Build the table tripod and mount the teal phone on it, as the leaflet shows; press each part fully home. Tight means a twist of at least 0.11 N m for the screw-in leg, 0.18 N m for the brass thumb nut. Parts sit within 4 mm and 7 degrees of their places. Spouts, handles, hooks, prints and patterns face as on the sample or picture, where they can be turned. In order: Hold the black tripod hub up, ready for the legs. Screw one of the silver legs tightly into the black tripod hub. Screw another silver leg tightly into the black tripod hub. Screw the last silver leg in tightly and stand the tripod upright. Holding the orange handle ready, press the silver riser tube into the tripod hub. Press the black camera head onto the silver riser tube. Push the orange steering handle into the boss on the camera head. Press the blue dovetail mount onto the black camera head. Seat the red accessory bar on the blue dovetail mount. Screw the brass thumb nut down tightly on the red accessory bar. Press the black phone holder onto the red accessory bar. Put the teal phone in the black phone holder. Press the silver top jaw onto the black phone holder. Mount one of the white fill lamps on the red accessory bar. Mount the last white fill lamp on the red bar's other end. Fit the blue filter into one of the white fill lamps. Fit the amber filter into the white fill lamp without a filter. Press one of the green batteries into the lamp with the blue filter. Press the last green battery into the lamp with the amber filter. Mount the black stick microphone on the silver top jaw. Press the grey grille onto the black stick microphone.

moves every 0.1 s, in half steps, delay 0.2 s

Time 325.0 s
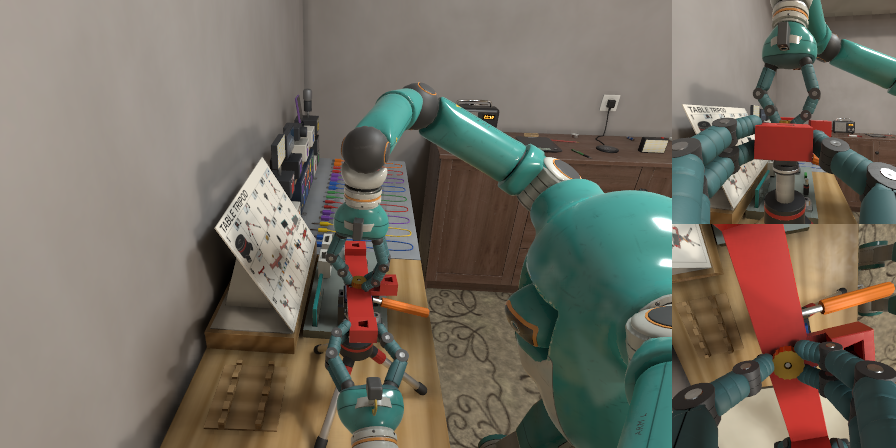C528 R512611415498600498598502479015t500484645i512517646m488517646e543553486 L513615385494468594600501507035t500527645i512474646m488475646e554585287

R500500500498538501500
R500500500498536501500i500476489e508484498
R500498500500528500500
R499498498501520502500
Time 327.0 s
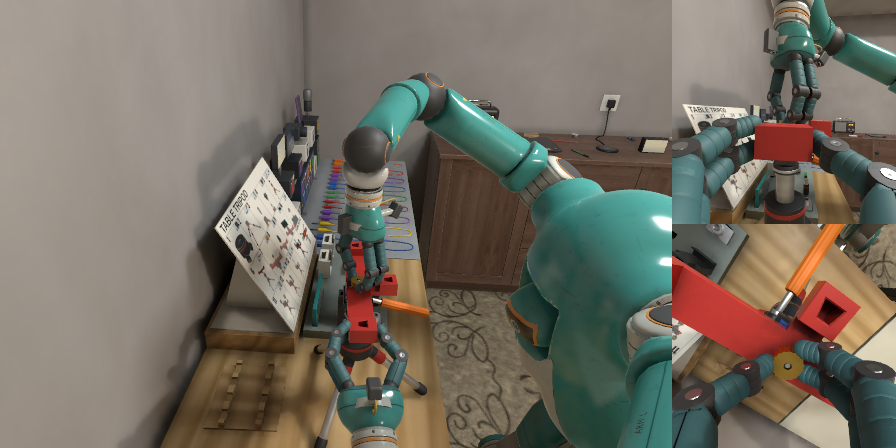C528 R513611416497600499561501420015t500484645i512516645m488517646e545548485 L513615385494468594600501507035t500527645i512474646m488475646e554585287

R498500501500514500500
R498498501500514500500
R500500500500496500500 L500500500
R500500500500492500500
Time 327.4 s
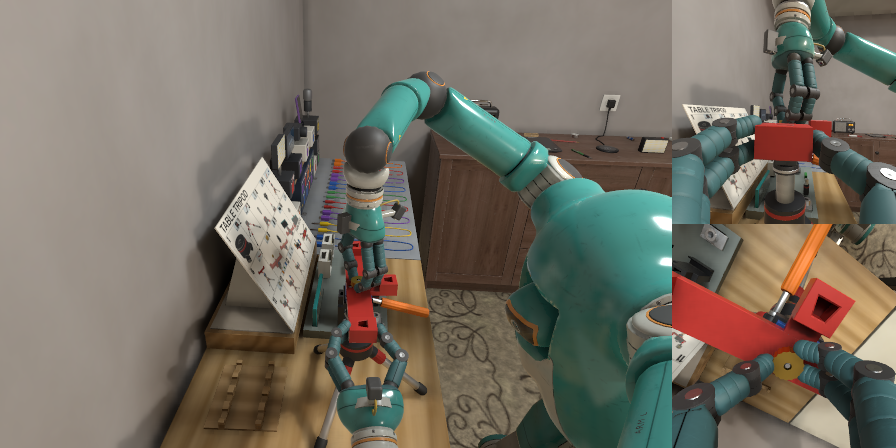C528 R513611416497600499552501415015t500484645i512516645m488518646e546547485 L513615385494468594600501507035t500527645i512474646m488475646e554585287

hold
hold
hold
Rt500522489i500484494m500480492 L499500498500500500500
Rt500505498i500496499m500495499
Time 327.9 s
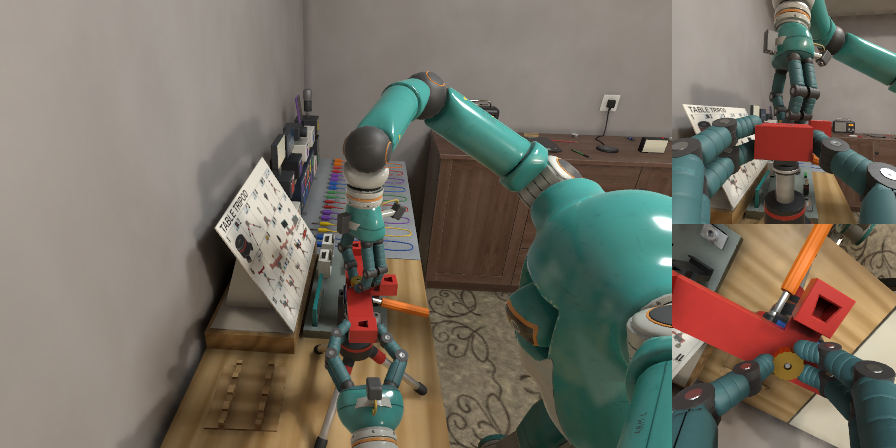C528 R513611416497600498554500416015t500484645i512516645m488518646e546548485 L513615385494468594600501507035t500527645i512474646m488475646e554585287

Rt500499500i500501500m500501500
Rt500498500i500502500m500502500
Rt500497500i500503500m500503500
Rt500497500i500503500m500503500
Ri500503500m500503500
Rm500503500
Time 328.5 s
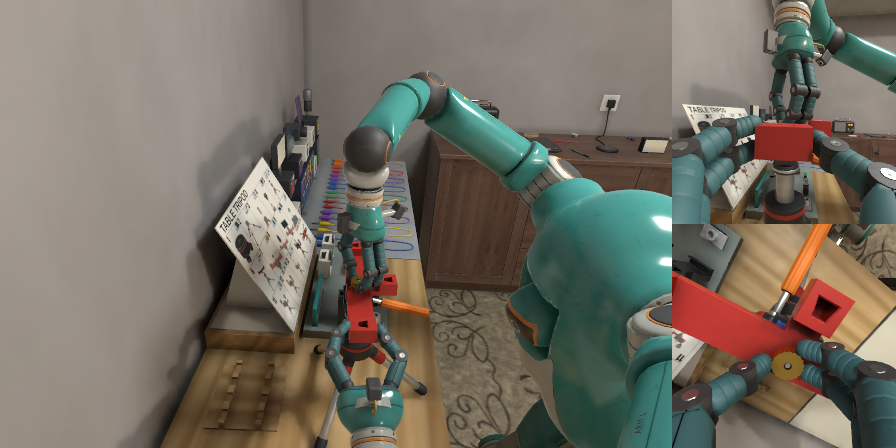C528 R513611416497600499553500415022t500481645i512519646m488521647e546547485 L513616385494468594600501507035t500527645i512474646m488475646e554585287

R500498500
R502480499m500502500
R501458504i500498500m500499500
R500438523500496500500t500499500i500499500m500498500
R499430546500492500500
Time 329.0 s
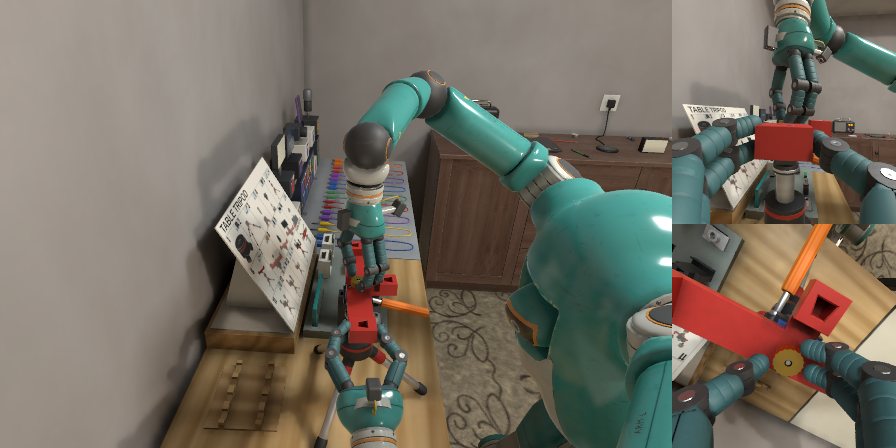C528 R513608416497600499553500415026t500479645i512521646m488524646e546547485 L513616385494468594600501507035t500527645i512474646m488475646e554585287

R497448569501484498500i500501500
R495474587501476498500t500499500
R492496596501468498500
R489508594501466496500
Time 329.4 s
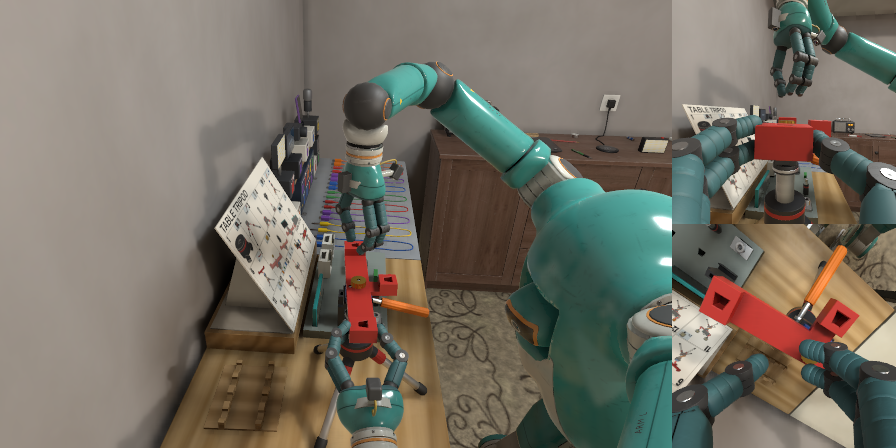C528 R512597427498600499561500421026t500478645i512521646m488522646e550544491 L513616385494468594600501507035t500527645i512474646m488475646e554585287

R488520591501466496500
R487530587501466496500e520524555
R486542583501466498500
R486552575501466498500
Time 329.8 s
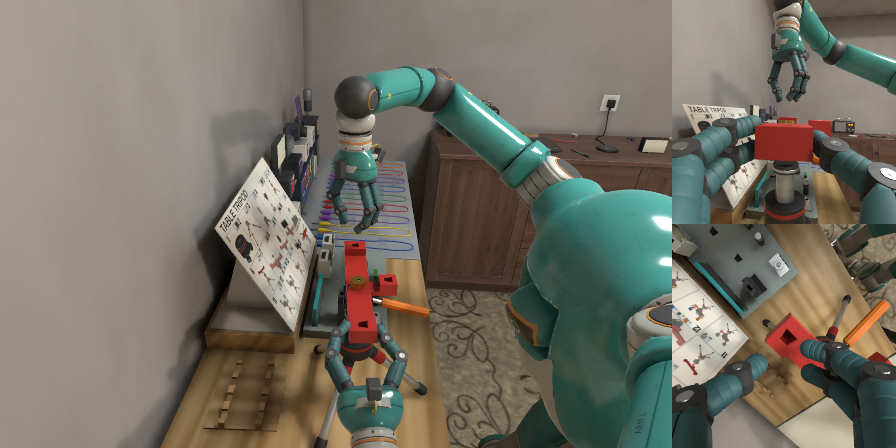C528 R510599447501600499578499438027t500478645i512521646m488522646e554549506 L513616385494468594600501507035t500527645i512474646m488475646e554585287

R484564563499466496500
R483574551499466496500
R485584535499466496500
R490590522499466498500
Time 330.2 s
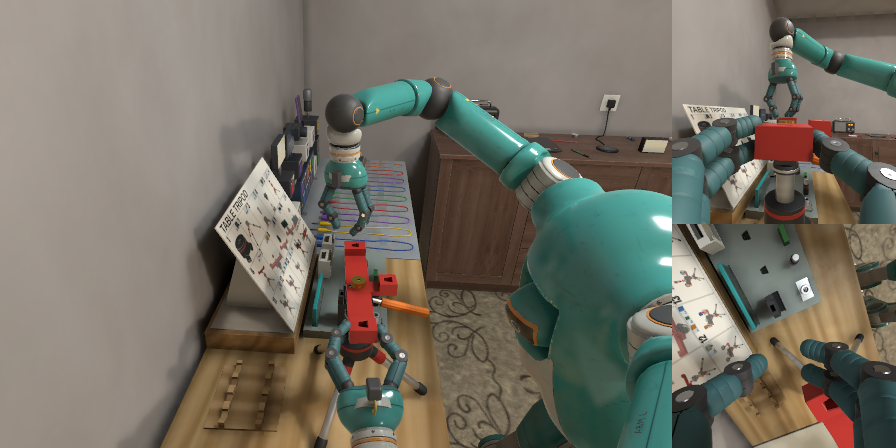C528 R507611463504600499591496460027t500478645i512521646m488522646e557556516 L513616385494468594600501507035t500527645i512474646m488475646e554585287

R493594510499468498500
R497594503499470496500e486536502
R499598498499476498500e484534496
R501596498500484500500
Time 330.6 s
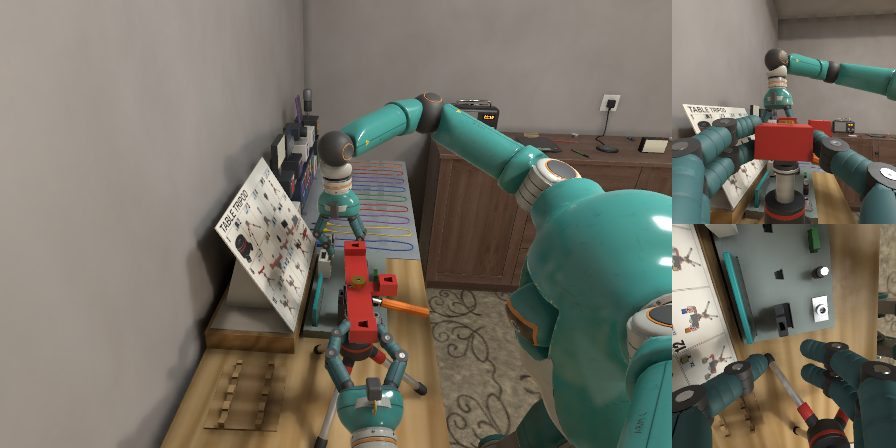C528 R505628467506600499598494480027t500478645i512521646m488522646e555565519 L513616385494468594600501507035t500527645i512474646m488475646e554585287

R506584498
R506568498498498501500
R504550499
R504542499
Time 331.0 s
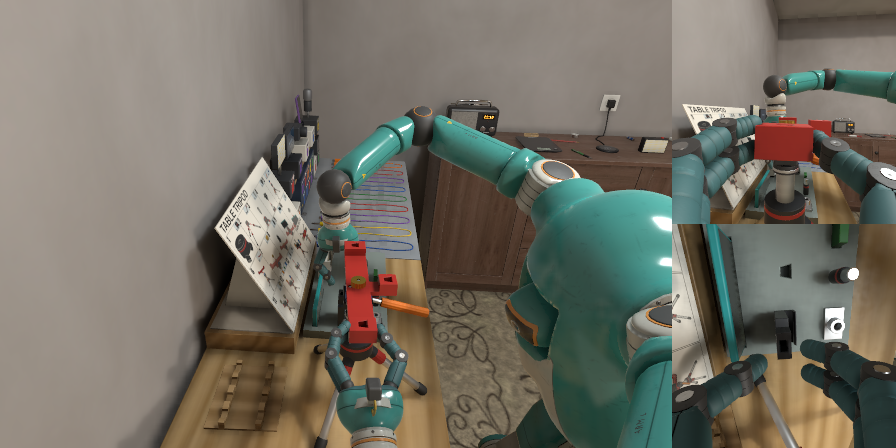C528 R505650467507600500599493493027t500478645i512521646m488522646e552573519 L513616385494468594600501507035t500527645i512474646m488475646e554585287

R502534499
R502528499
R502516499 Lt500465485m500528489
hold
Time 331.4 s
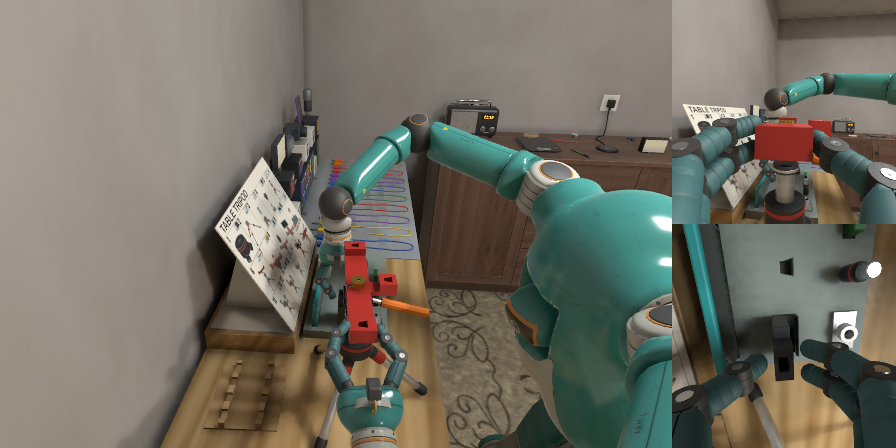C528 R506659467507600499600493493027t500478645i512521646m488522646e551577519 L513616385494468594600501507035t500527645i512474646m488475646e554585287

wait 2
R499498502
R499496502501502502500
hold
R500498500
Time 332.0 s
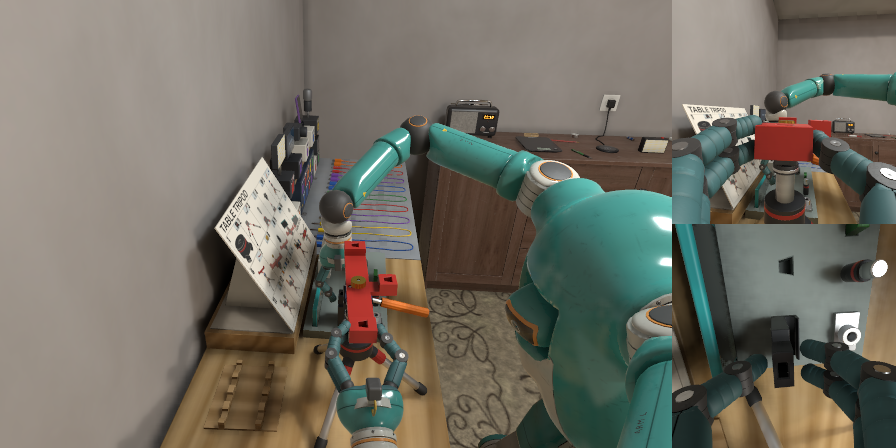C528 R506660467507600499600493493027t500478645i512521646m488522646e551578519 L513616385494468594600501507035t500527645i512474646m488475646e554585287

hold
Rt500504500i500496500m500495500
hold
Rt500504500
Rt500504500i500496500m500495500
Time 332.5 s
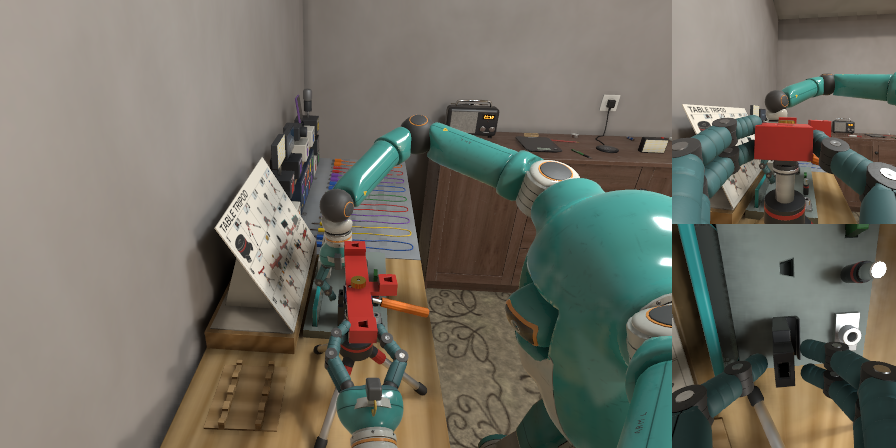C528 R506659467506600500599494492026t500478645i512521646m488521646e551578519 L513616385494468594600501507035t500527645i512474646m488475646e554585287

Rt500504500m500495500
Rt500504500i500496500
Rt500504500i500496500m500495500
Rt500499500m500500499
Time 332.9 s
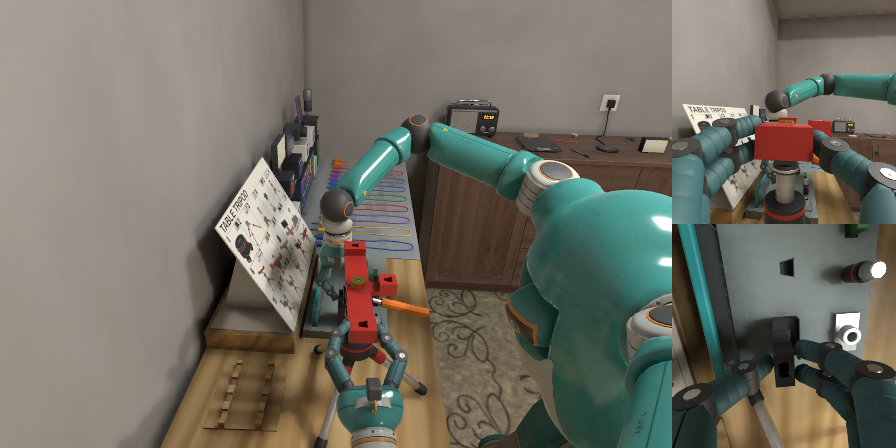C528 R506659467506600500600494492015t500483645i512516646m488515647e551578519 L513616385494468594600501507035t500527645i512474646m488475646e554585287

Rt500506498i500496499m500495498
Rt500520490i500486494m500485493
Rt500532481i500478489m500475488
Rt500533479i500475487m500473486
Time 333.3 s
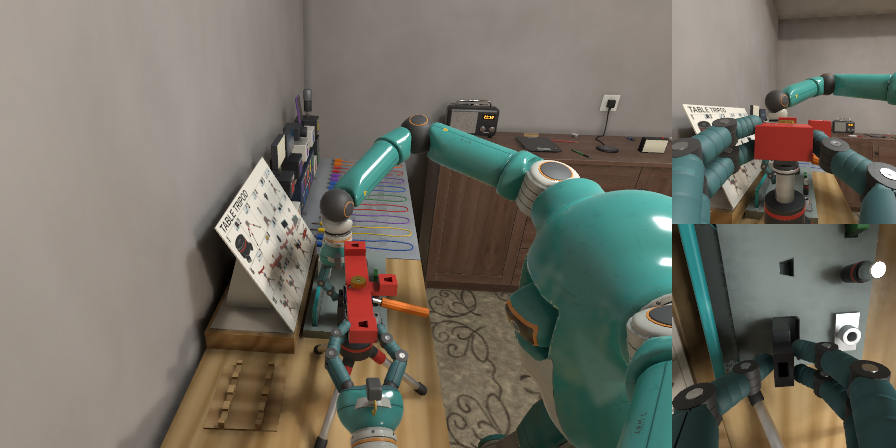C528 R506659467506600500600494492013t500484646i512514646m488514646e551578519 L513616385494468594600501507035t500527645i512474646m488475646e554585287

R500488500i500475487m500473486
R500468500t500531481
R500442500
R500416500e516460506
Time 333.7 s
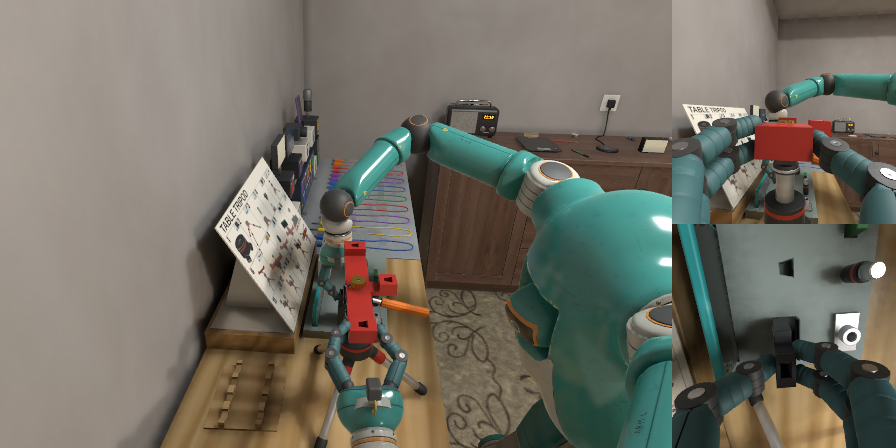C528 R506659467506600500599494492009t500487644i512513646m488513646e551578520 L513616385494468594600501507035t500527645i512474646m488475646e554585287

R502398499e518452503
R504390499500498500500e518452499
R504390501e519456501 L501500498
R506388498500498500500e516460498 L504500499501498502500
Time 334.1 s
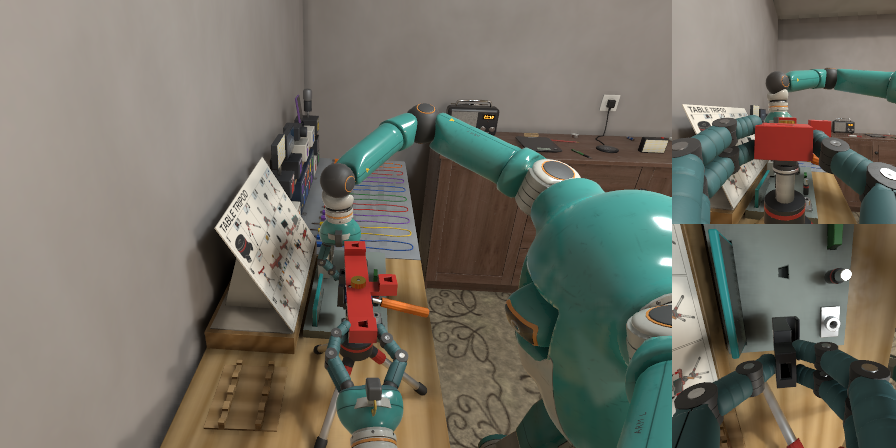C528 R506642467506600499600494492009t500487644i512513646m488513646e554570520 L513615385494468594600501507035t500527645i512474646m488475646e554585287

R511390495499496498500e514456492 L504502499501496502500
R514392490 L504502499502494499500
R517392485 L504502499
R516396477502496499500 L504502499500496500500
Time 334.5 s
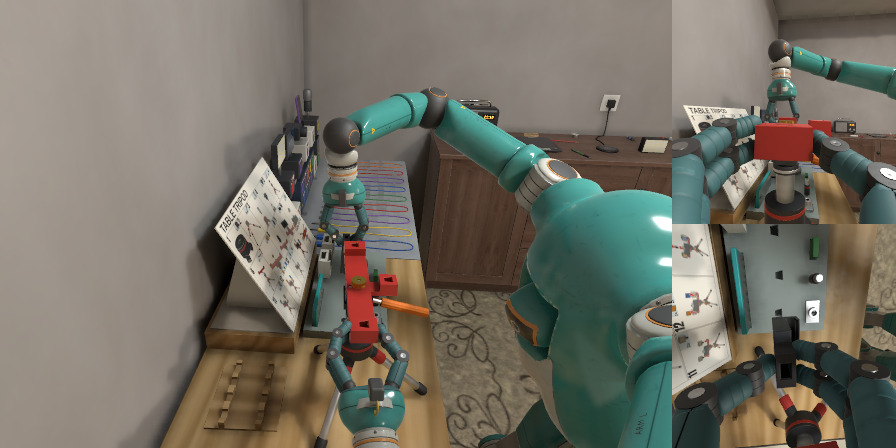C528 R508618467506600499600494494009t500487644i512513646m488513646e558561520 L514616385493467594600502508035t500527645i512474646m488475646e555585287

R519398465 L504502499501496502500
R522402452499496498500
R523410442 L500500500
R524420429500498500500
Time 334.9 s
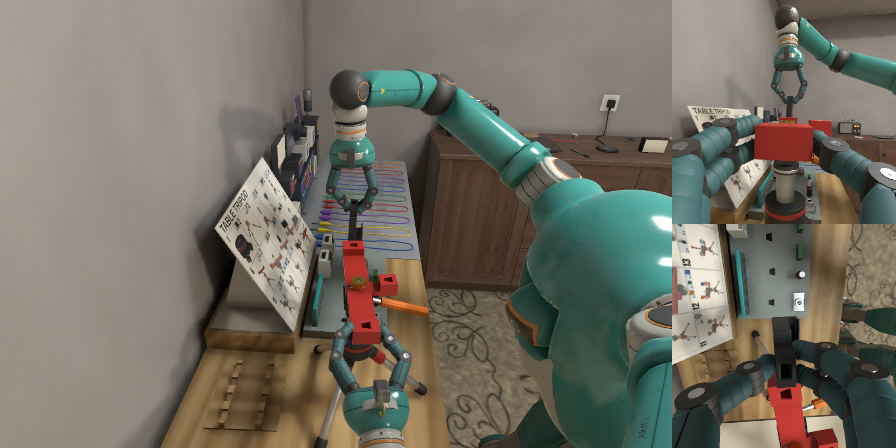C528 R512596462506600500600494497009t500487644i512513646m488513646e559552515 L515616385491467594599502511035t500527645i512474646m488475646e555586286

R525430418502496499500e490456436
R522440410e488458427
R521452405499498498500e486466423
R519464399499496498500i500474486e485474419
